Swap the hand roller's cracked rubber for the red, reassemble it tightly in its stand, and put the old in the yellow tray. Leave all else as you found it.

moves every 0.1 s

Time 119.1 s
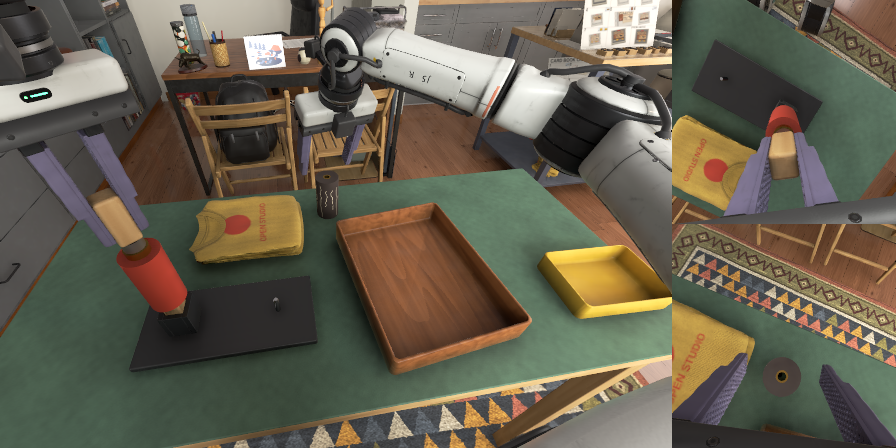C543 R494589390484593534590500543086e568537327 L440564313500600500434500425025e398512253 E478543

L500500500500506500500
L500500500500512500500
L500500500500514500500
L500500500500514500500
L500500500500515500500
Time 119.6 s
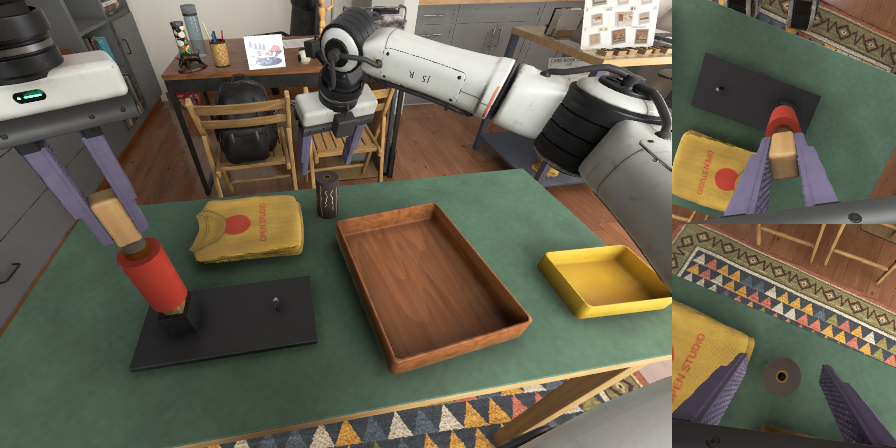C543 R494589390484593534590500543086e568537327 L440564313500600500421500438025e398513254 E478543

L500500500500514500500
L500500500500510500500
L500500500500508500500
L500500500500499500500
hold
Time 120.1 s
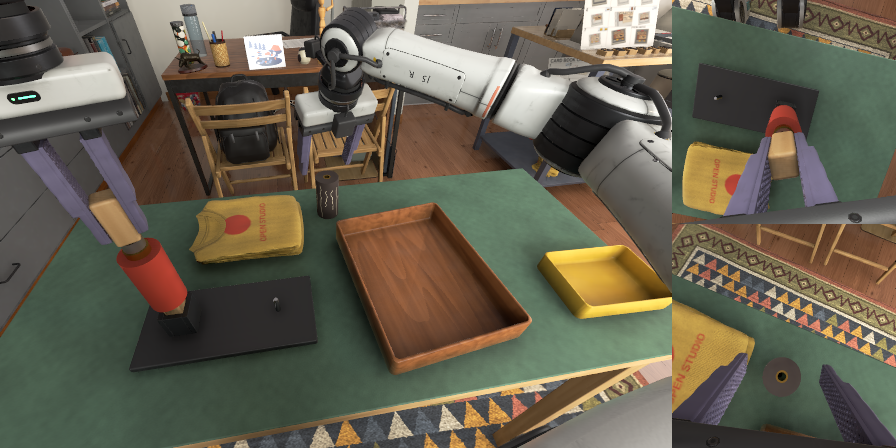C543 R494589390484593534590500543086e568537327 L440564313500600500416500446025e398514254 E478543

hold
hold
hold
L500500500500500500535
hold
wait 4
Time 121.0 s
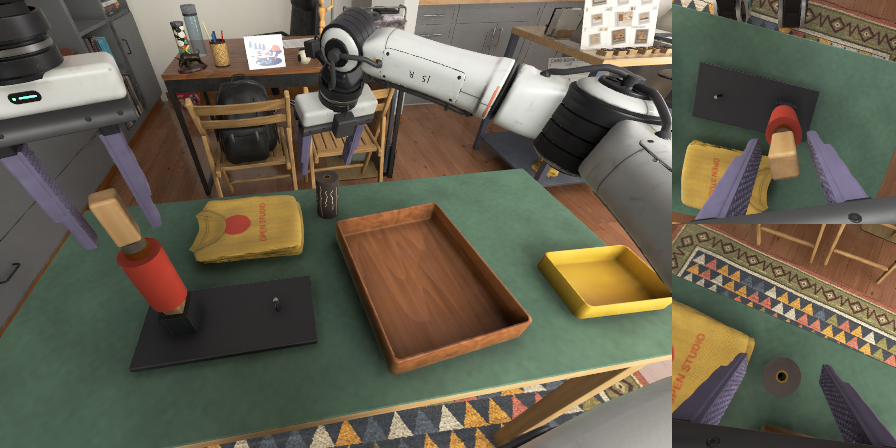C543 R494589390484593534590500543086e568537327 L440564313500600500416500446060e398514254 E478543

hold
hold
L500496500
L500488500
L500476500e507480496
L500465500e512468493
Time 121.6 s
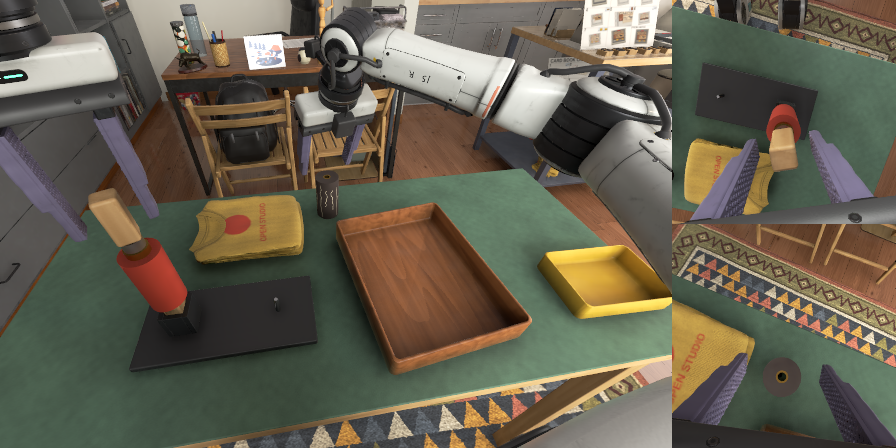C543 R494589389484593534590500543086e568537327 L440558313500600500416500446060e399510253 E478543

L496460494502500501505e507468486
L489464484505500502500e494477477
L481473473508500503514
L476484465511500503500
L474491463512500504511
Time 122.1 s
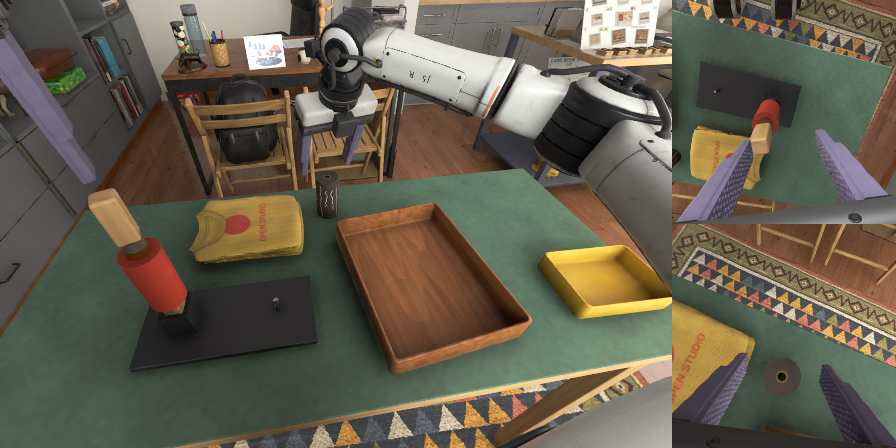C543 R494589390484593534590500543086e568537327 L433542302495599512416503446074e393500238 E478543

L474494464511500504500
L478494468510500504505
L481495473508500503500
L485496479506500502503
L489497485504499502500e493504479
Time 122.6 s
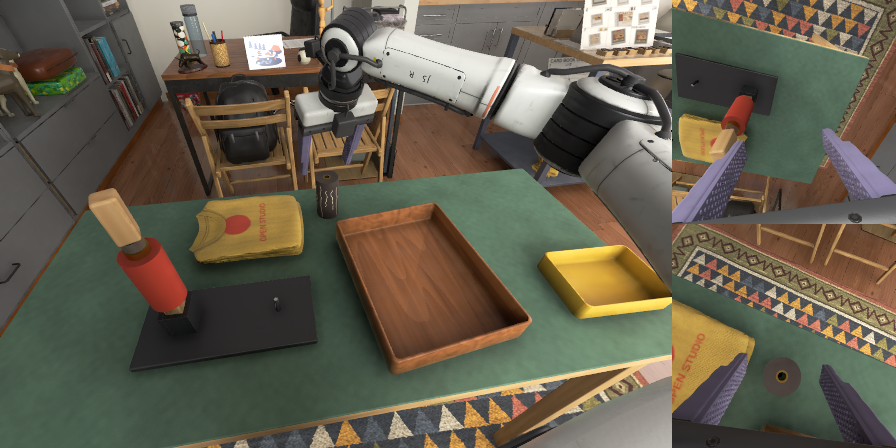C542 R494588390484593534590500543086e568537327 L422539286489595531415507447090e382505216 E478543

L494499491
L498500496500500500500
hold
hold
hold
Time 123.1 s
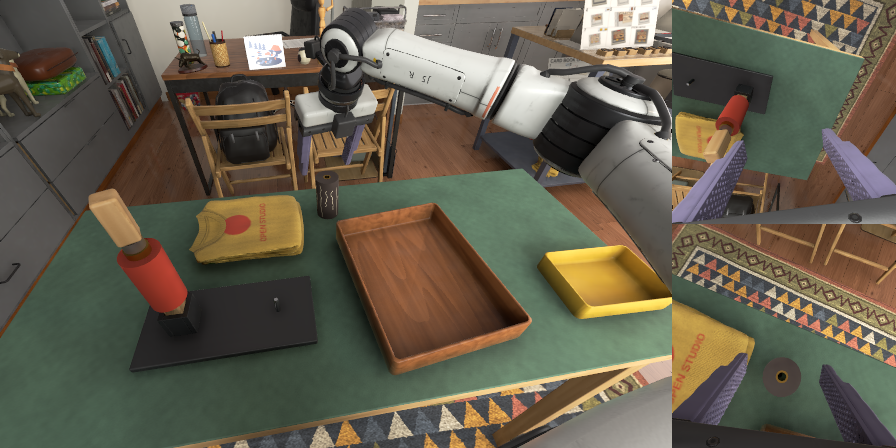C543 R494589390484593534590500543086e568537327 L421539283488594532416507447090e381506212 E478543

R500507500500500500495
R500515500500500500487
R501523499
R500526499500500500488
R500527499
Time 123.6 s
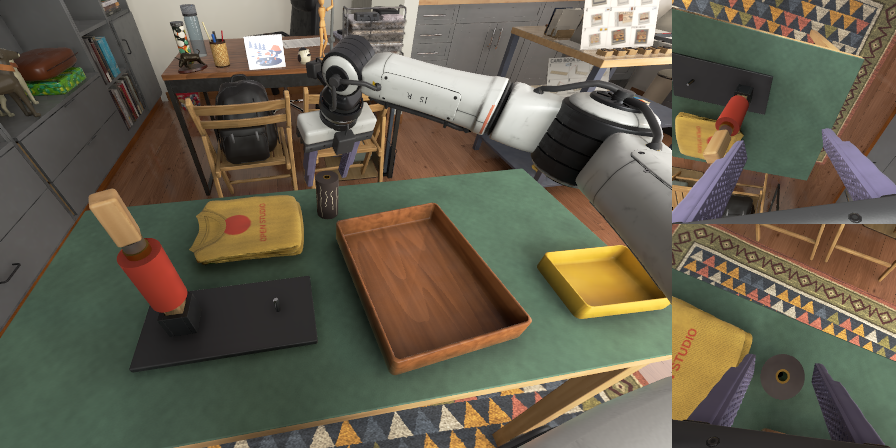C543 R495596389484593534590500543068e569541327 L421539283488594532416507447090e381506212 E478543

R500525499
R500520499
R500513500
R500506500
R500502500
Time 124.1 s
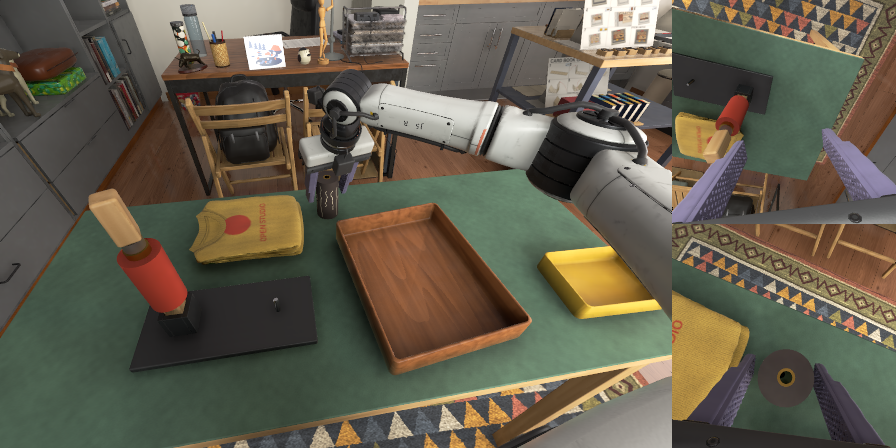C543 R495607389484593534590500543068e569546327 L421539283488594532416507447090e381506212 E478543

R500500500
R500500500500501500460
R500499500500501500460
R500499500500500500460
R500500500500499500460
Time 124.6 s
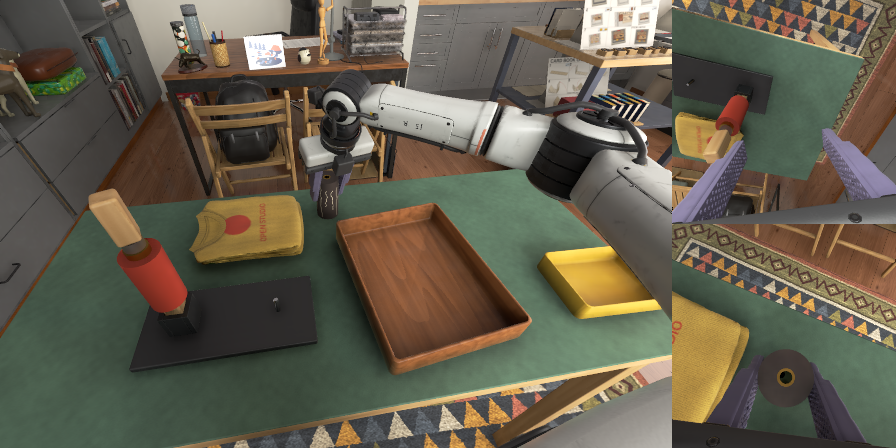C543 R495607389484593534591500542049e569546327 L421539283488594532416507447090e381506213 E478543

R500500500500500500490
R500500500500500500490
R500500500500500500490
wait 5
R500491500
R500479500
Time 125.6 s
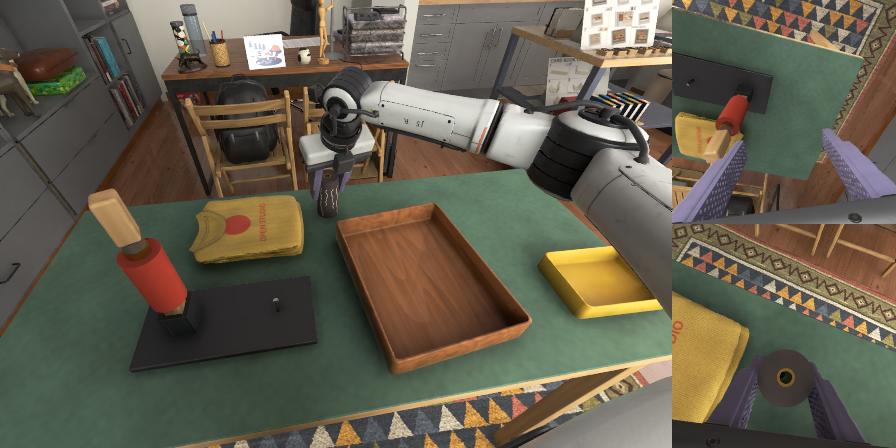C543 R495606389485593534591500542049e569545327 L421539283488594532416507447090e381506212 E478543

R499463501
R502454499
R513454494500502500500
R527463489500505500500
R540479484500508500500
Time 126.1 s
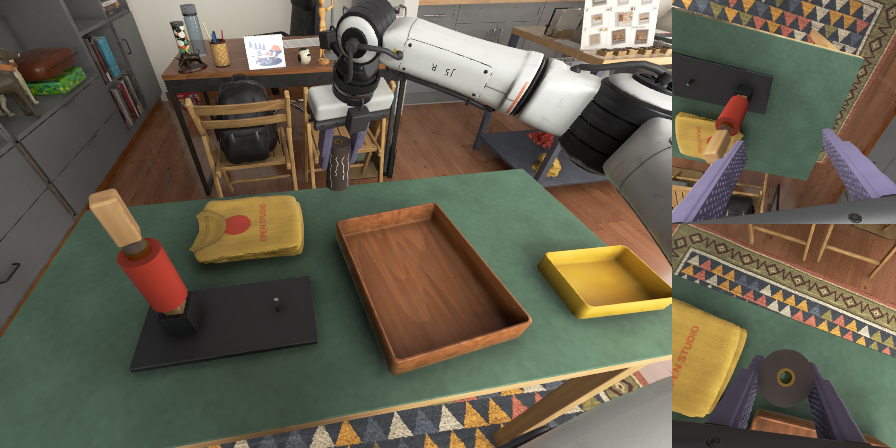C543 R501585387485593535592500539049e575536326 L421539283488594532416507447090e381506212 E478543

R548493481500509500500
R552500479499510500500
R552501478499510500500
R552501478499510500500
R552500478499510500500
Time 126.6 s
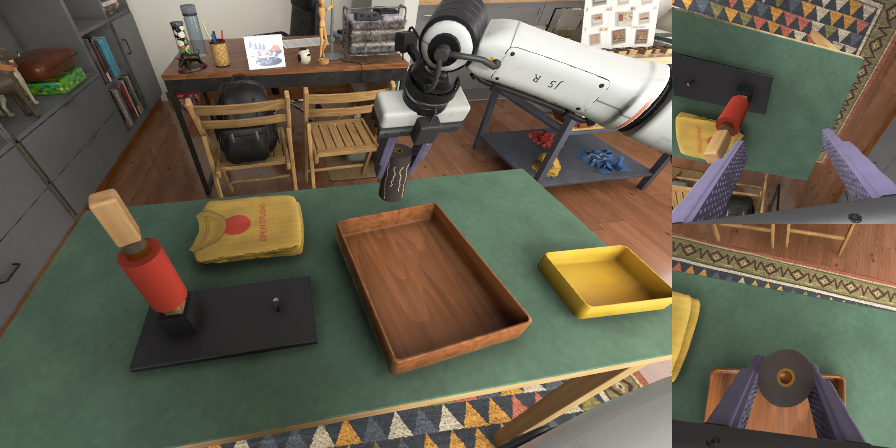C543 R528583376491592537598500522049e599537318 L421539283488594532416507447090e381506212 E478543

R552500478499510500500
R552501478499510499500
R553501478499510499500
R552500478499510500500
R552500478499511500500
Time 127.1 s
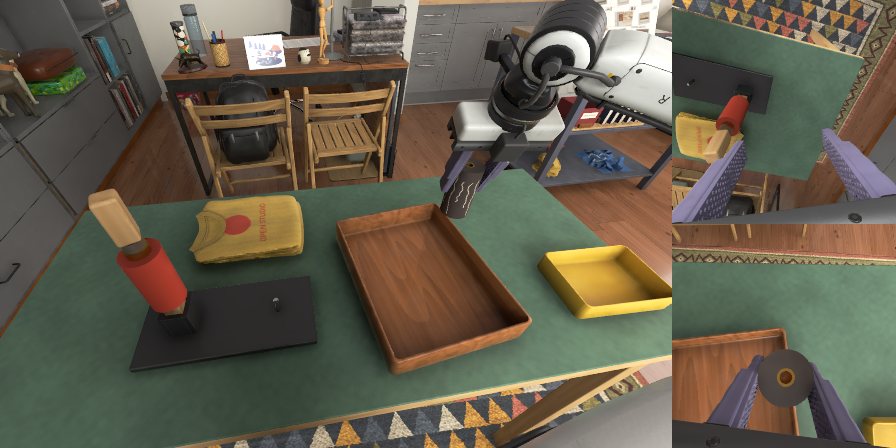C543 R560583364499593538600501501049e620538301 L421539283488594532416507447090e381506212 E478543

R552500478500510499500
R551499478500510499500
R551499478499510500500
R551500479499510500500
R551500479500510500500e516503457
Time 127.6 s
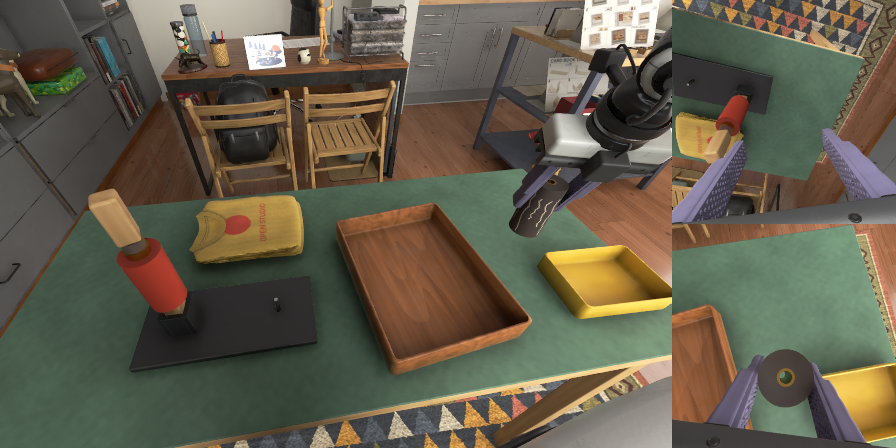C543 R589583353506593537598500482049e634537277 L421539283488594532416507447090e381506212 E478543

R551499478500510499500e513505457
R551499478500510499500e509504457
R550500479500509500500e506502459
R547503480499509500500e502503464
R537510484499507500500
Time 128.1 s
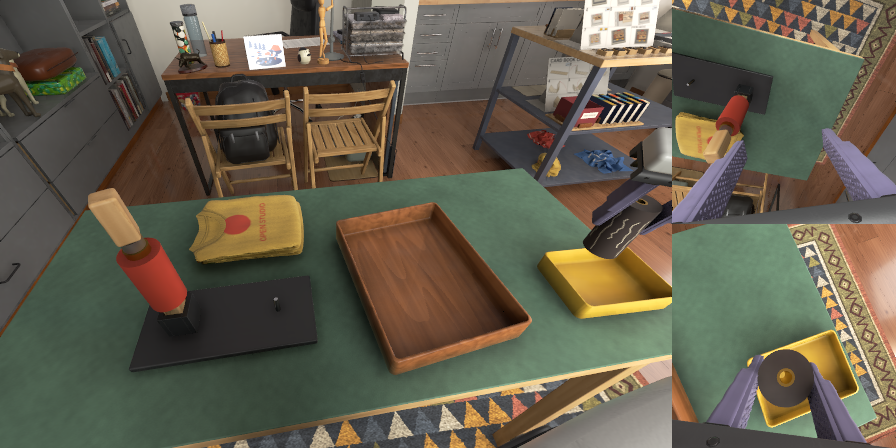C543 R616585342513593535594500465049e639539254 L421538283488594532416507447090e381506213 E478543

R525517489500505499500
R513518494500503499500
R504515497
R501508499
R500502500
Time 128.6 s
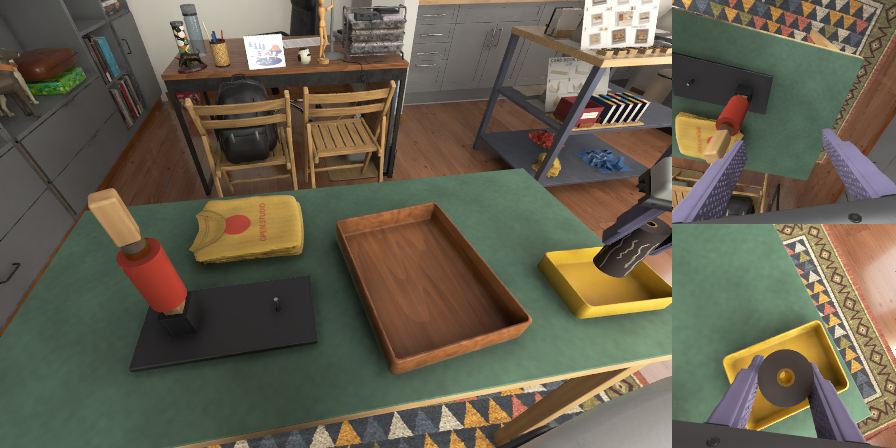C543 R621592340514593534592500462049e639539247 L421538283488594532416507447090e381506212 E478543

hold
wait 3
R499508500
R499517500
R500522500501500500500
R500523499e500502498
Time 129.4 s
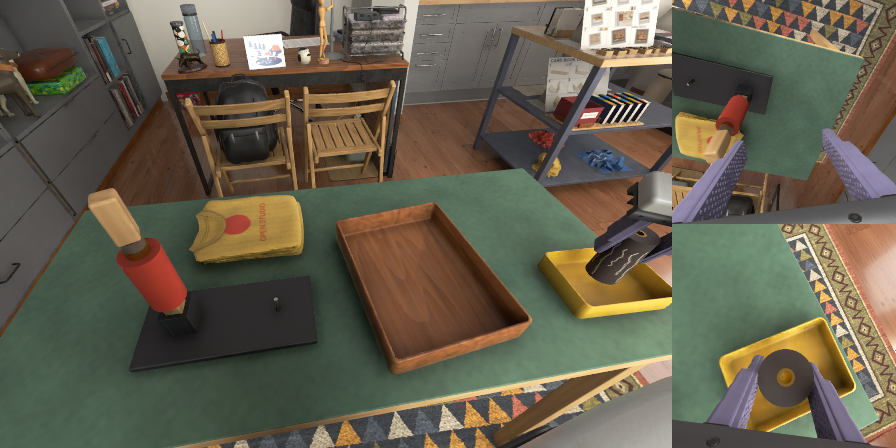C543 R621599340514593535593500462049e639538247 L421538283488594532416507447090e381506212 E478543

R500519499e500503500
R500513500500500500529
R500506500
hold
hold
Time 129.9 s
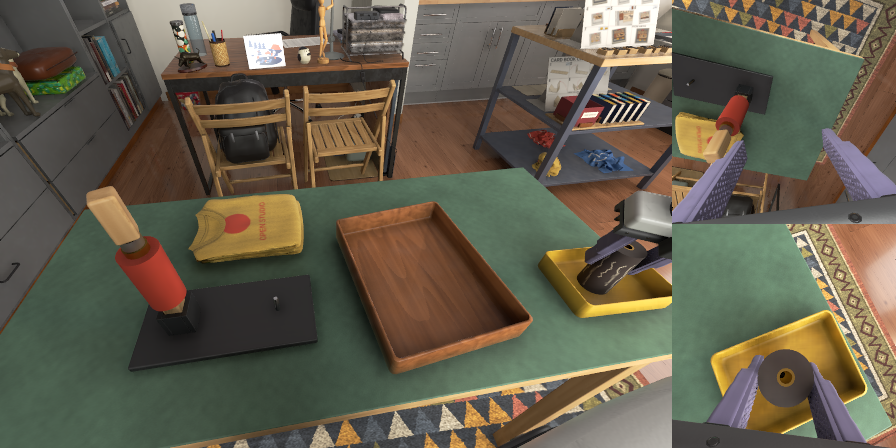C543 R621605340514593535592500462049e639538246 L421538283488594532416507447090e381505213 E478543

hold
hold
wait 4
R500501501
hold
hold
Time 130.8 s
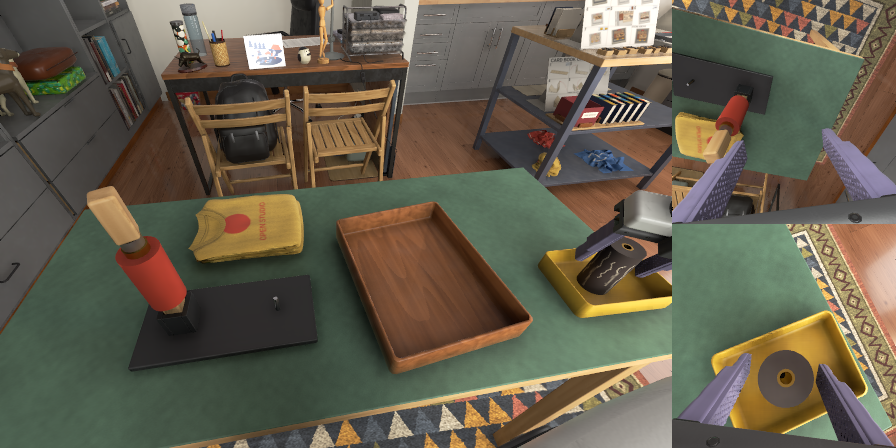C543 R621605340514593535592500462078e639538247 L421538283488594532416507447090e381505213 E478543

hold
R500492499
R499482498
R499470497
R498462496e500502499
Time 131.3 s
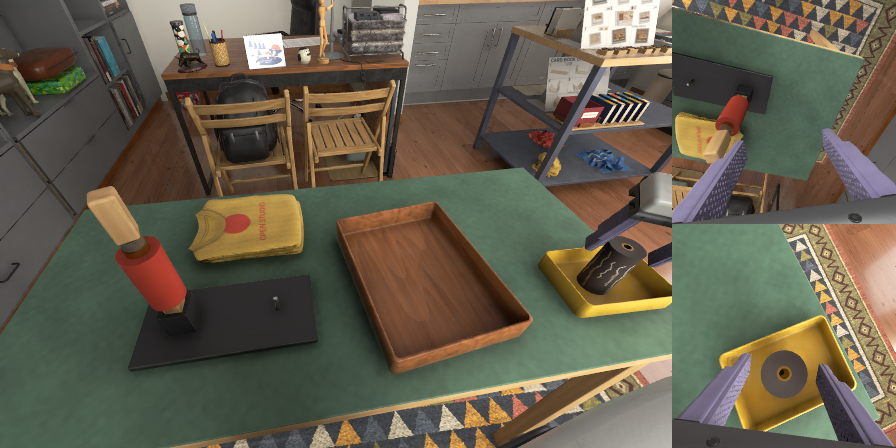C543 R621597339514593535593500462078e639538246 L421538283488594532416507447090e381505213 E478543

R494459490e500504499
R488461483e500502497 L500500500
R482472475e499502493
R477484469
R479491471
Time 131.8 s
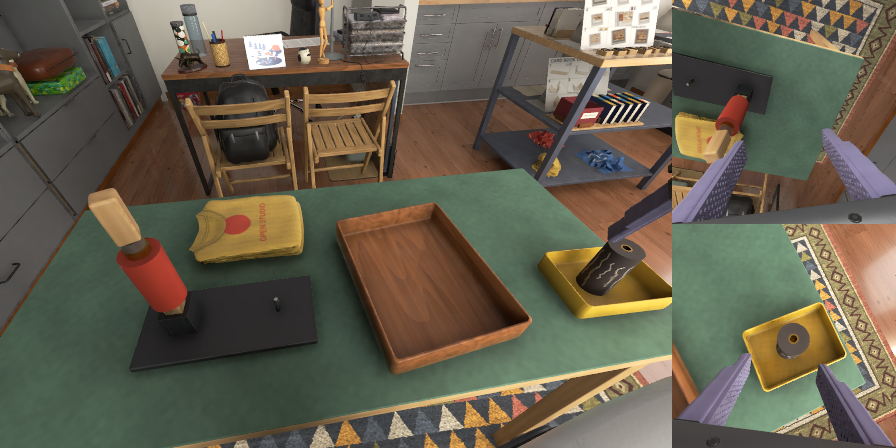C543 R613580328514592535593500462078e639540242 L420538283488594532416507447090e381506213 E478543

R482494476
R486496482
R491497487
R496499493
hold
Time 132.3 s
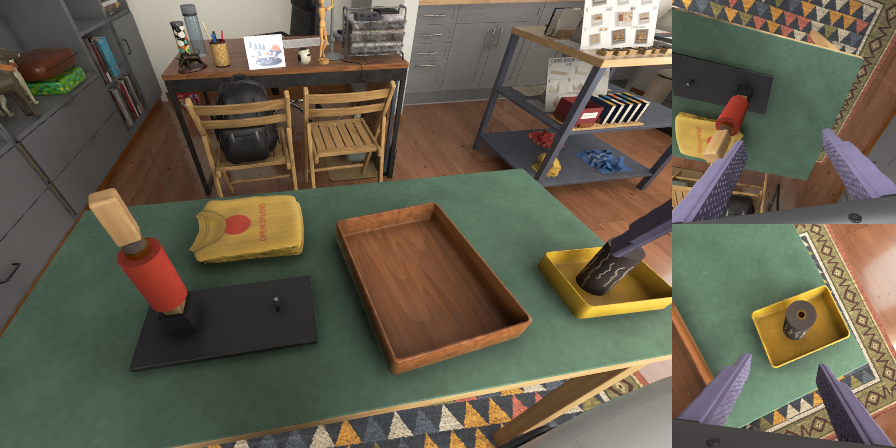C542 R607578319514592535592500462078e638541238 L421538283488594532416507447090e381506213 E478543

hold
hold
hold
hold
hold
